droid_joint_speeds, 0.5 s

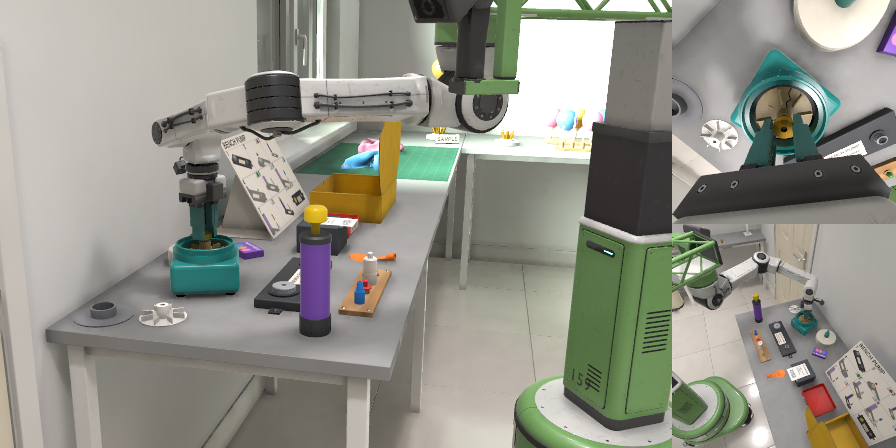R joints -6 92 106 77 -96 -75 164, 787 -307 124, 0 0 -100, -81 -59 0, 26. Torso joints 408. Base. Camera 989 1174 537, -31 -92 -26, -95 32 1

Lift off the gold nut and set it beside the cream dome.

[-0.01, -0.04, -0.07, 0.00, 0.06, -0.06, -2.05, 1.00, 0.000, 0.000, 0.000, 0.000]
